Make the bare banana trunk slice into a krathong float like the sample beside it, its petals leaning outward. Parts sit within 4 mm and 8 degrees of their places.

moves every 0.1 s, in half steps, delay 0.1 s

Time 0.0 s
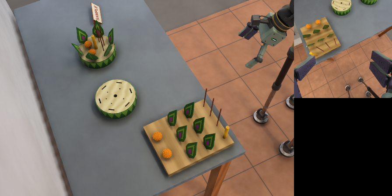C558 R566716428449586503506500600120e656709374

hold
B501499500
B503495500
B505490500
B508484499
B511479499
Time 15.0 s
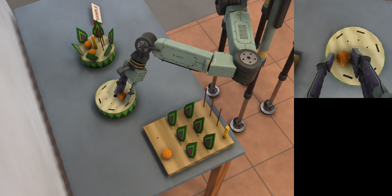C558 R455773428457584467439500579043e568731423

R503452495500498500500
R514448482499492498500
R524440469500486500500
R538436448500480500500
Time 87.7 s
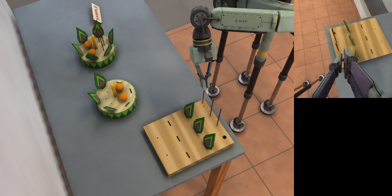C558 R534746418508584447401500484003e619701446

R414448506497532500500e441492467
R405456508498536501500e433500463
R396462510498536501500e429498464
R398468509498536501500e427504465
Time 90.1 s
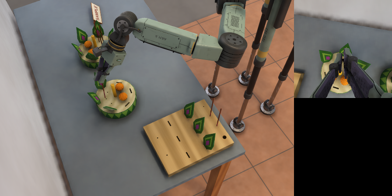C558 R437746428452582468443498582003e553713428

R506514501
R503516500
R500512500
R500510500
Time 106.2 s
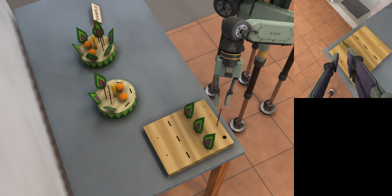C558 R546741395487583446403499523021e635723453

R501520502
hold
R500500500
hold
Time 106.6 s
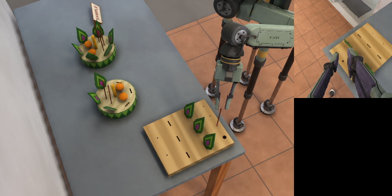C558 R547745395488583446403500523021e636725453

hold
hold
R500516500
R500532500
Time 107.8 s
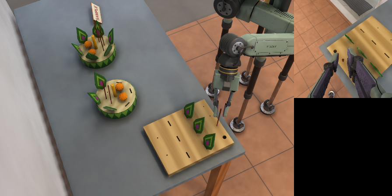C558 R547758395488583446403500523021e637732454

hold
hold
hold
hold
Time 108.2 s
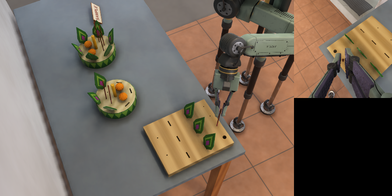C558 R547758395488583446403500523005e637732454

hold
hold
hold
hold
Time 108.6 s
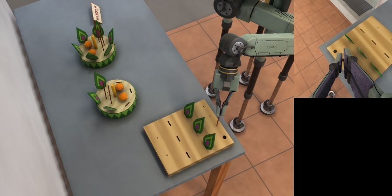C558 R547758395488583446403500523003e637732454

hold
R500484500
R500466500
R498452501
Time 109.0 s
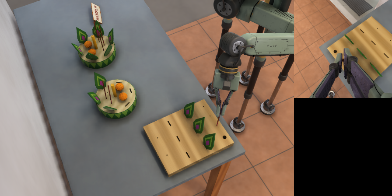C558 R547756395488583446403500523003e637732454

R494450502
R484446505
R470440511
R445434517
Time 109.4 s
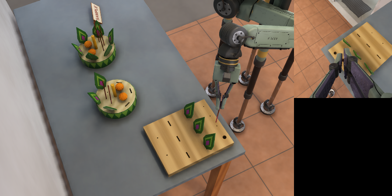C558 R545745396488583446403500523003e635725453

R426432525501502502500
R409440530
R405446534500504503500
R402452533
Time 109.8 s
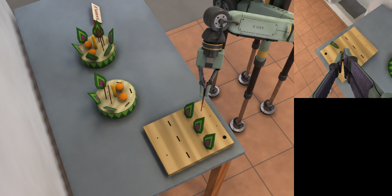C558 R528732401487584447403500524003e623713445

R397456534
R394462537500504503500
R396466536
R394470537e396472474
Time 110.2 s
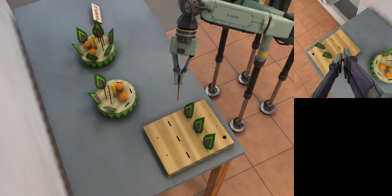C558 R507722409484583447403498526003e604702438

R394474537498504501500e389486475
R391480536e387492479
R394482537e393484492
R394488540500502503500
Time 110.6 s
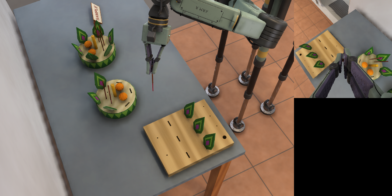C558 R484717417483583447404498527003e581697433

R392492541500504503500
R391500542500504503500
R392510544500504503500
R398526542500504503500
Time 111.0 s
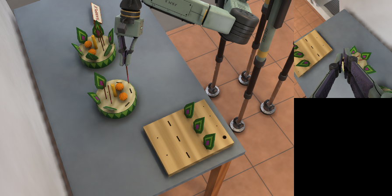C558 R461716426482583448404497529003e559692435

R405542541
R417564537500504503500
R435580530
R460592521
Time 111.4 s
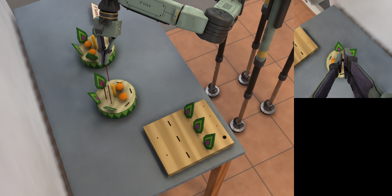C558 R442727434480583448405497531003e540694439

R477596513501502502500
R489580506
R498554501
R501528502
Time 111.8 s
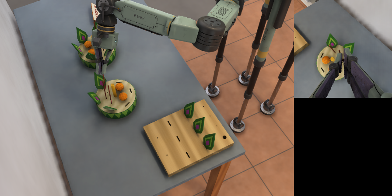C558 R438744436479583448405496532003e535702437

hold
hold
hold
R502506499
R503512500
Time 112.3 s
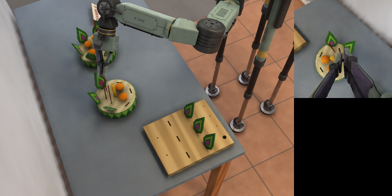C558 R438746437479583448405496532003e535704436

R503514500
R501512502
R500510500
R500510500
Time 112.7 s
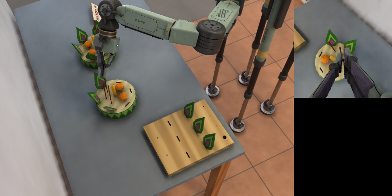C558 R438749437479583448405496532003e535705436

hold
hold
hold
R500510500
R498520501499502498500
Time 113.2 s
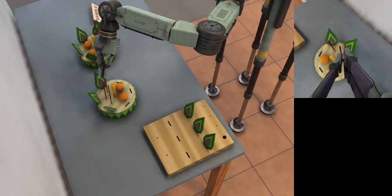C558 R438750437479583448405496532003e535705436

R497522500
R497518500
R500510500
hold
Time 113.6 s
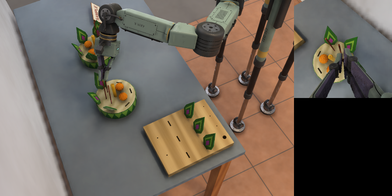C558 R438754437479583448406497533003e535707435

hold
hold
R500502500500500500512
hold
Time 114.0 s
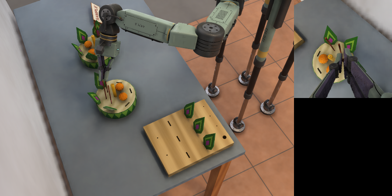C558 R438754437479583448406496533003e535707435

hold
hold
hold
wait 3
R501482502
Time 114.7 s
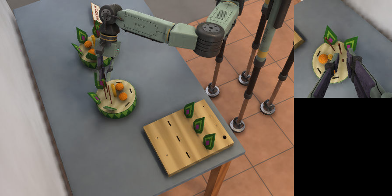C558 R438754437479583448406496533018e535707435

R503466500
R503450500
R503448500
R507452499
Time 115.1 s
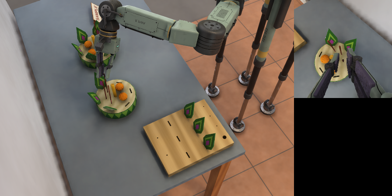C558 R438748437478583448406496533018e536704436

R514458499
R531460494500504500500e529488492
R548458493500508500500e550490486
R573460489499514498500
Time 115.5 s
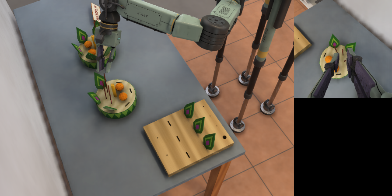C558 R442739436478583448406496534018e539700436

R591464487499518498500
R603472483497520500500
R606484483499522498540
R609492484499522498540
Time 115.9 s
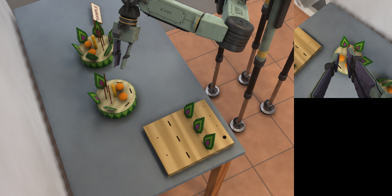C558 R459731434472582450411497545018e559699432

R607498485499522498540
R609506484499522498535
R609512484499522498500
R606516483500522500500
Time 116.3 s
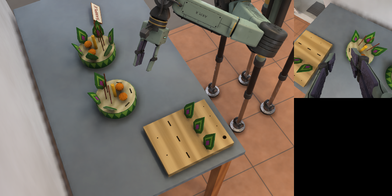C558 R482730431464581454419498559043e586706430

R605522482498524501500
R604528480497524500500e615592534
R602532478499524498500e603602541
R598538477500524500500e596606552
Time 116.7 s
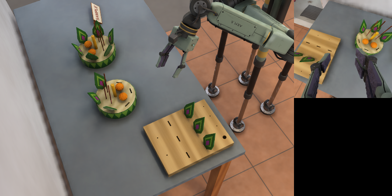C558 R504734427456580459431499572061e612722435

R597544475500526500500
R592550471497526500500
R581554470497524500500
R563556471500520500500
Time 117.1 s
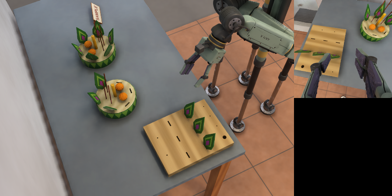C558 R525743422449579467445499584061e631745448

R543552474500516500500e508580537
R521546478499512498500e495562519
R505540484499506498500e493540511
R493532488
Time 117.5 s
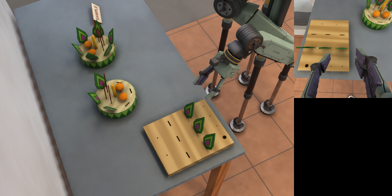C558 R534754416444579473456500590061e634763457

R487526490
R488516494
hold
hold
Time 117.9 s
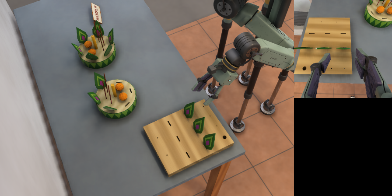C558 R533759414444579474457500590061e633766458

hold
R494510495
R484524492
R476536488
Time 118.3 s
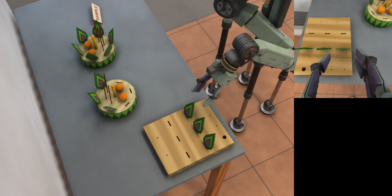C558 R532761414444579473457500590061e633767457

R469544486
R465548484
R468548485
R475538487500500500500
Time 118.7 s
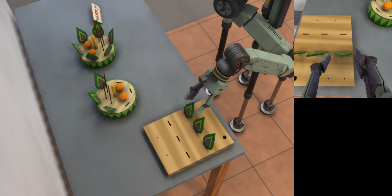C558 R525770411445579474457500590061e629771456

R480528490
R484522492
R485520494
R488518494
